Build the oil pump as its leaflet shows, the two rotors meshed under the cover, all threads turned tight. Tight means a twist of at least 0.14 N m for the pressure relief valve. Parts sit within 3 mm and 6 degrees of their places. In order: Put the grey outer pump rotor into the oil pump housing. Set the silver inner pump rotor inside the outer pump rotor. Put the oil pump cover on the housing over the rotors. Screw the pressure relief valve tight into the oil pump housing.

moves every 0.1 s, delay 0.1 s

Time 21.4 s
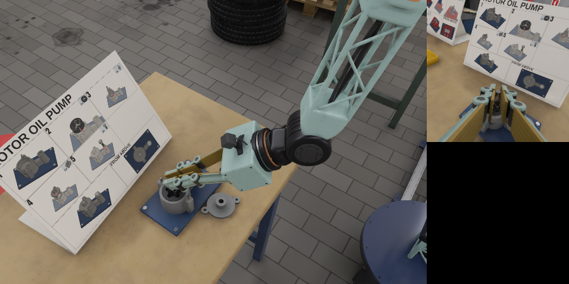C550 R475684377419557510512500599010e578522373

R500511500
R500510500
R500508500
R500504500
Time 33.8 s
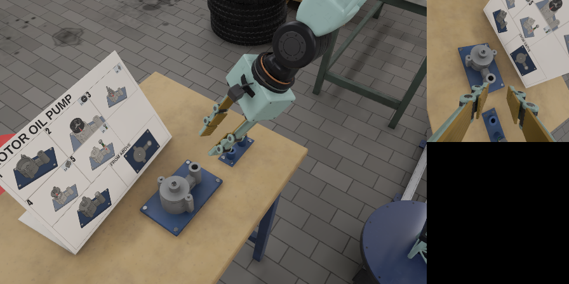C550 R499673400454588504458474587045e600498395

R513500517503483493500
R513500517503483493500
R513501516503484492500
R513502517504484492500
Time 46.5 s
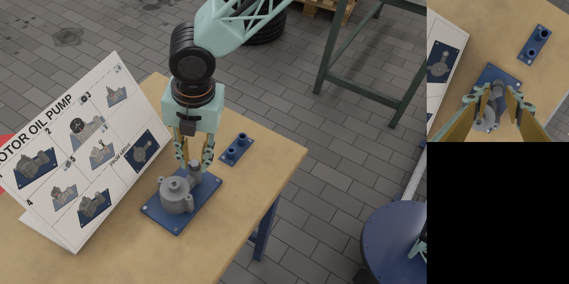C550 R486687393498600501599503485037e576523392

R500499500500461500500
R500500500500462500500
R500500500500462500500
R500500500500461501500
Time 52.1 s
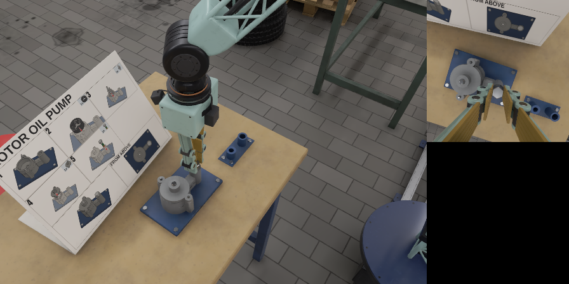C550 R486687394500600500549500587024e574525393

R502501499500540500500
R502501499500540500500
R502501498500540500500
R501501498500540500500
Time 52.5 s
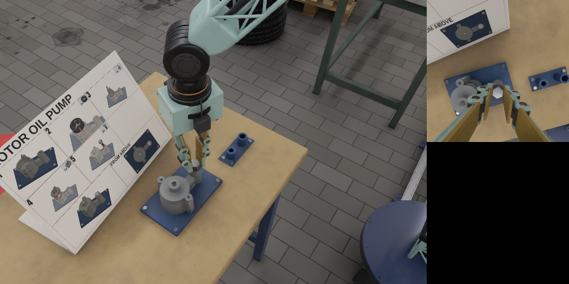C550 R486687394500600500591500542024e574525393

R501501498500540500500
R501501498500540500500
R501501498500541500500
R501501498500541500500
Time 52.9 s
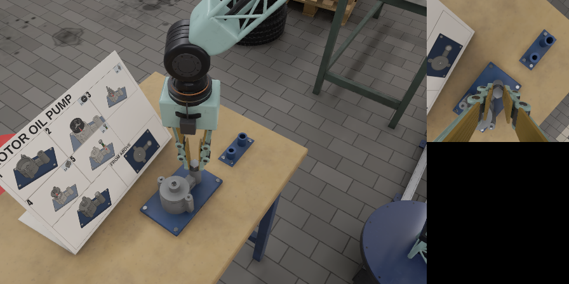C550 R486688394500600500598500482024e575525393

R500501498500540500500
R500501498500540500500
R500501498500540500500
R500501498500540500500
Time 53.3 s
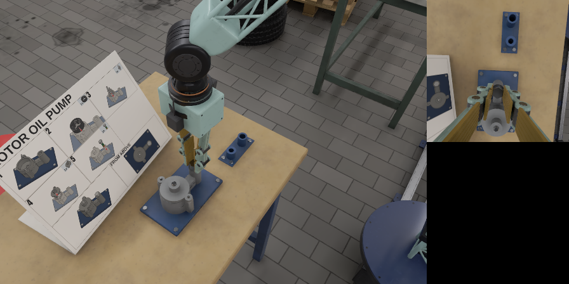C550 R486688394500600500569500428024e575525393

R500501499500537500500
R500500499500523500500
R500500499500508500500
hold
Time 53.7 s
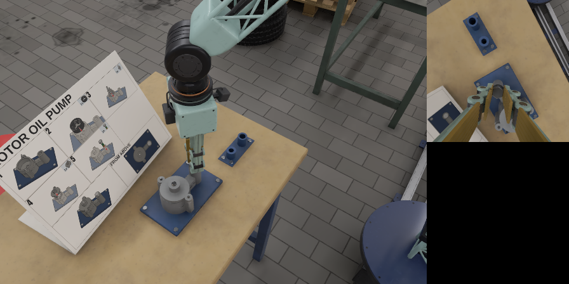C550 R486688394500600500525500403024e575525393

hold
R500500499500499500513
hold
hold
R499500500500500500500
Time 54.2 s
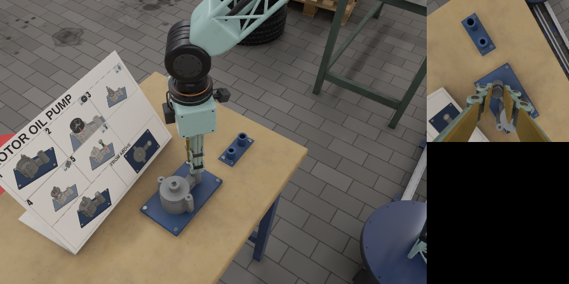C550 R486688394500600500524500403032e575525393

R499500500500491500500
R500501500500474500500
R500500500500463500500
R500500500500460500500
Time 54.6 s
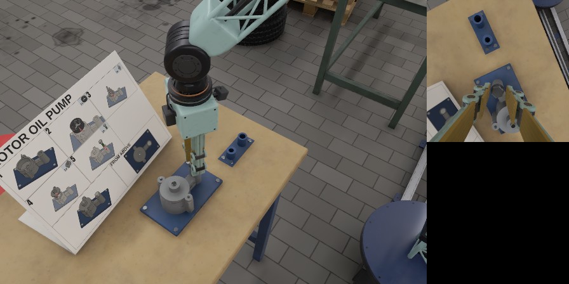C550 R486688394500600500541500409037e575525393

R500500500500459500500
R500500500500459500500
R500500500500460500500
R500500500500460500500
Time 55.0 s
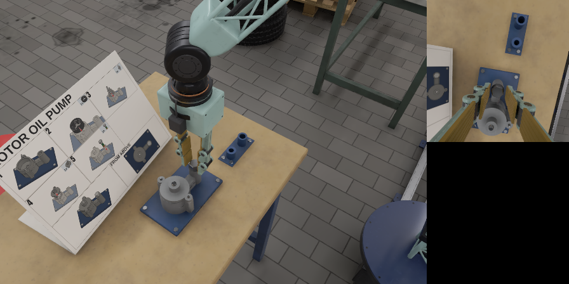C550 R486688394500600500587500450037e575525393

R500500500500460500500
R500500500500460500500
R500500500500460500500
R500500500500459500500
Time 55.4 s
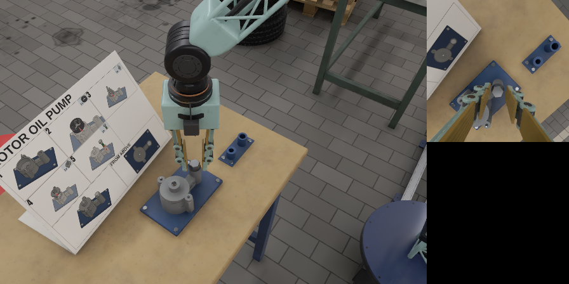C550 R486688394500600500600500509037e575525393

R500500500500460500500
R500500500500460500500
R500500500500459500500
R500500500500459500500
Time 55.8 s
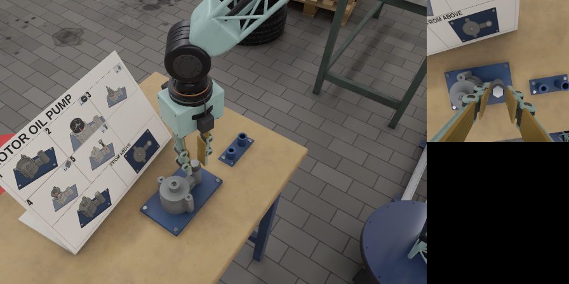C550 R486688393500600500576500565037e575525393

R500500500500460500500
R500500500500460500500
R500500500500460500500
R500500500500460500500
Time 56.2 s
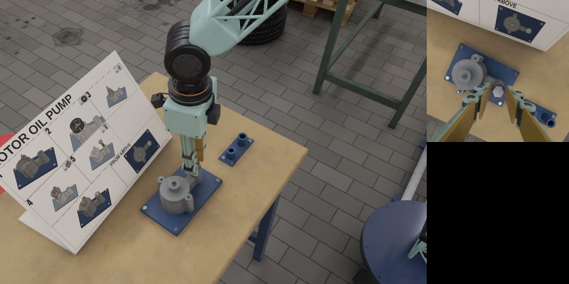C550 R486688393500600500523500597037e575525393

R500500500500460500500
R500500500500460500500
R500500500500460500500
R500500500500460500500
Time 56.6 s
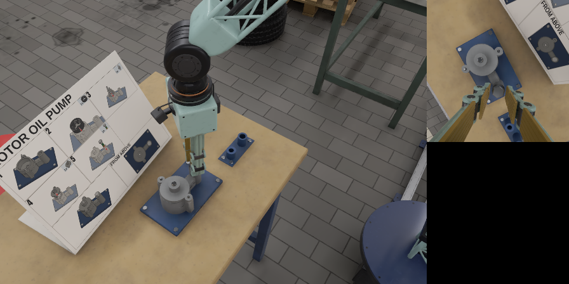C550 R486688393500600500463500593037e574525393

R500500500500460500500
R500500500500460500500
R500500500500460500500
R500500500500459500500
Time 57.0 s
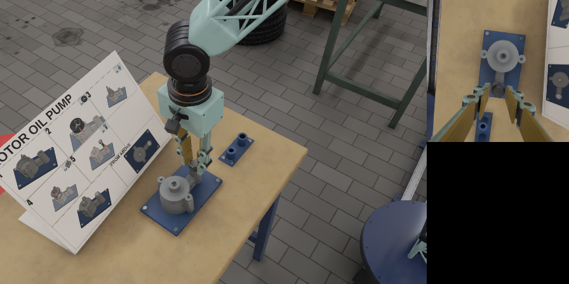C550 R486688393500600500416500554037e574525393

R500500500500459500500
R500500500500460500500
R500500500500460500500
R500500500500460500500
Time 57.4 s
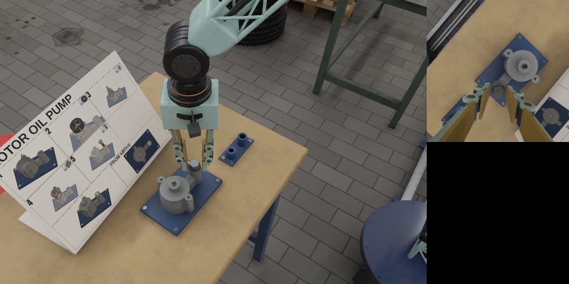C550 R486688393501600500400501495037e574525393

R500500500500460500500
R500500500500460500500
R500500500500472500500
hold
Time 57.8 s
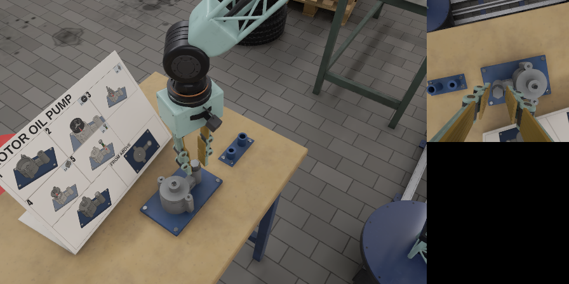C550 R486688393501600500422501438037e574525392

R500500500500498500500
hold
hold
R500500500500501500463
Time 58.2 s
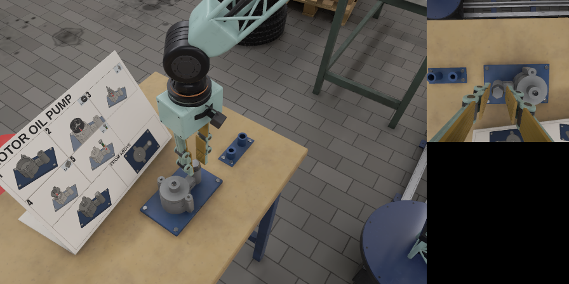C550 R486688393501600500429501430037e574525392

hold
hold
hold
hold
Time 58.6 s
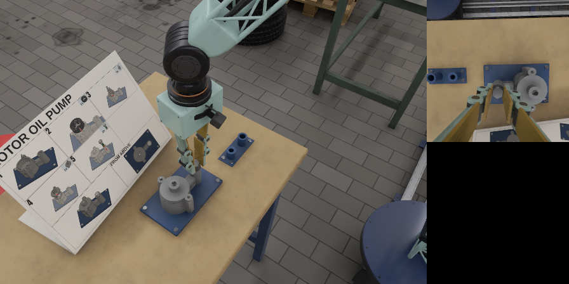C550 R486688393501600500428501430024e574525392

R500500500500512500500
R500500500500529501500
R500500501500538500500
R500500501500540500500
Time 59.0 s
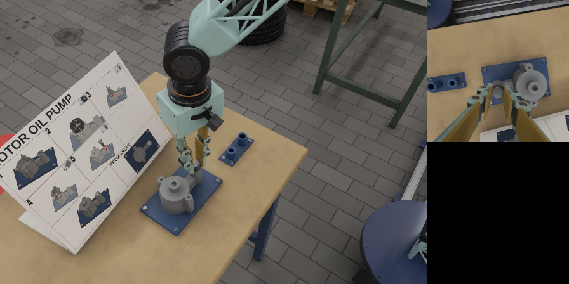C550 R486688393500600500415500447024e574525392

R500500501500541500500
R501500500500541500500
R501500500500540500500
R501500501500540500500
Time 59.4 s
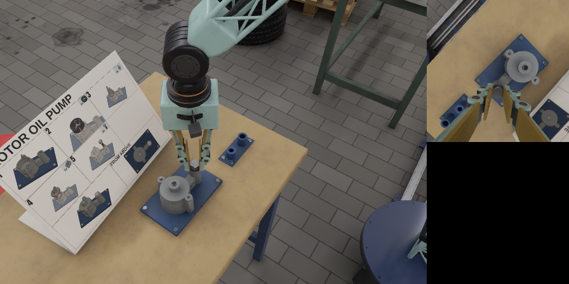C550 R486688393500600500400500506024e574525393

R501500501500540500500
R501500501500541500500
R502500500500541500500
R502500500500540500500
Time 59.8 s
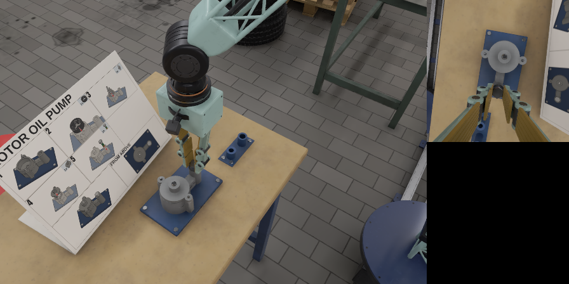C550 R486688393500600500422500563024e574525393

R502500500500540500500
R502500500500540500500
R502500500500541500500
R502500500500541500500
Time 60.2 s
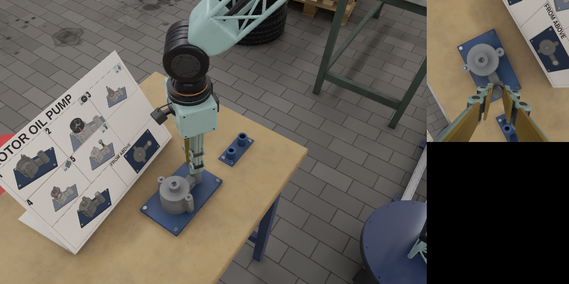C550 R486688394500600500473500596024e574525393

R502500500500540500500
R502500499500540500500
R502500499500540500500
R502500499500540500500
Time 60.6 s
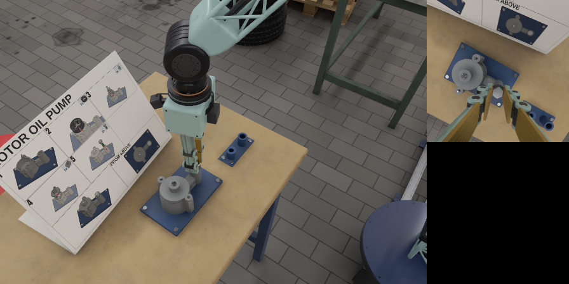C550 R486688394500600500534500594024e574525393

R502500499500541500500
R502500499500540500500
R502500498500540500500
R502500498500540500500
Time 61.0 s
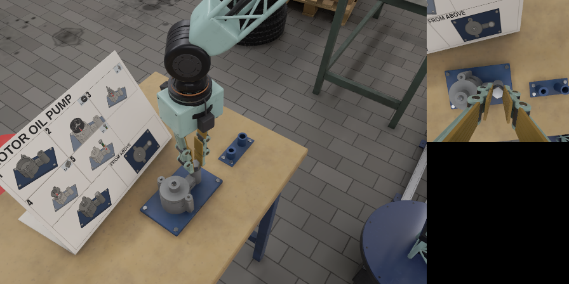C550 R486688394499600500582501557024e575525393

R501500498500541500500
R501500498500540499500
R501500498500540500500
R501500498500540500500
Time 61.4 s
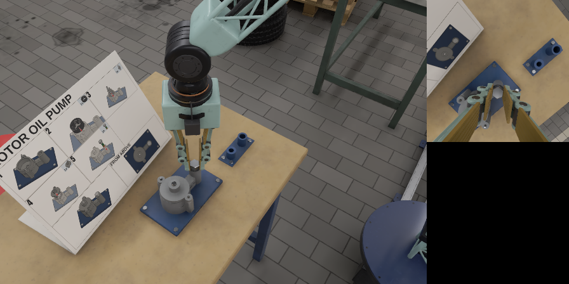C550 R486688394500600500600500498024e575525393

R501500498499540500500
R500500498499541500500
R500500498499540500500
R500500498499540500500
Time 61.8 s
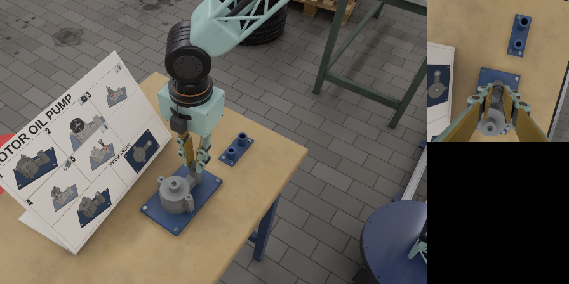C550 R486688394500600501580501440024e574525393

R500500498499540500500
R500500499499538500500
R500500499500525500500
R500500499500509500500
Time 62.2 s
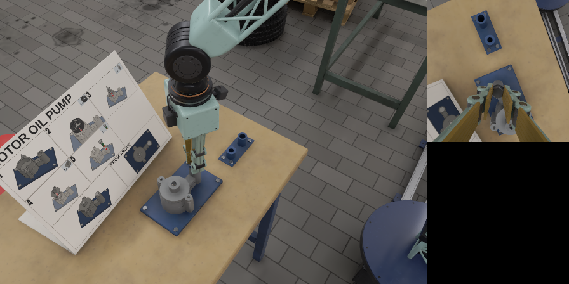C550 R486688394500600501532500405024e574525393

hold
hold
R499500499499500500513
hold
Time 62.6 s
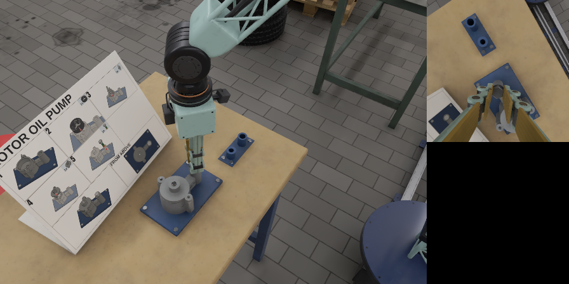C550 R486688394500600501524500403024e574525392

hold
hold
R501500500500492500500
R501500500500476500500
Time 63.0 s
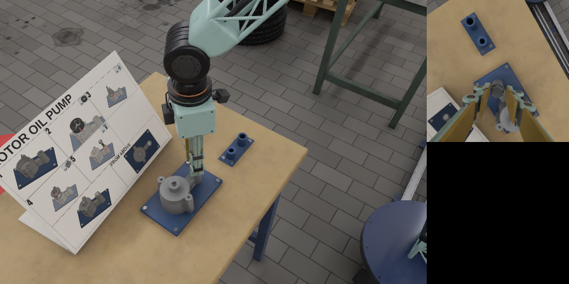C550 R486688393500600500525500403037e574525393

R500500500500463500500
R500500500500459500500
R500500500500460500500
R500500500500460500500
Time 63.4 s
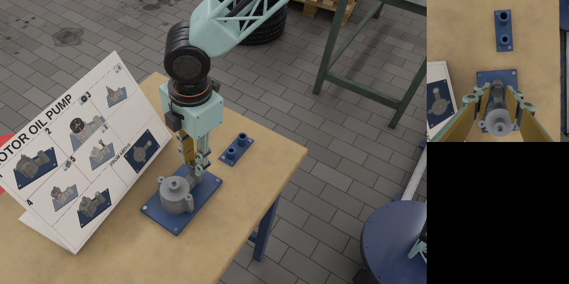C550 R486688393500600500572500430037e574525393

R500500500500460500500
R500500500500460500500
R500500500500459500500
R500501500500459500500
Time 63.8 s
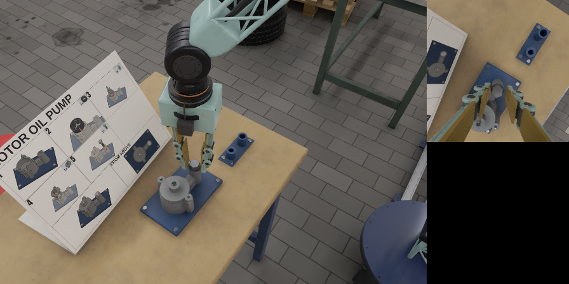C550 R486688393500600500599500485037e574525393

R500500500500460500500
R500500500500460500500
R500500500500460500500
R500500500500460500500
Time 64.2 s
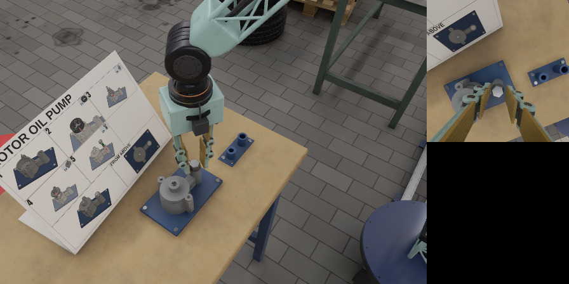C550 R486688393500600500589500545037e574525393

R500500500500460500500
R500500500500459500500
R500500500500459500500
R500500500500460500500
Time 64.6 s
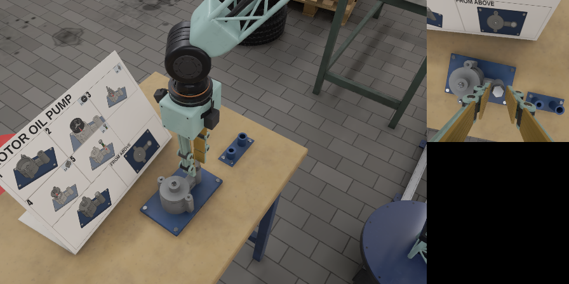C550 R486688393500600500546500589037e574525393

R500500500500460500500
R500500501500460500500
R500500501500460500500
R500500500500460500500
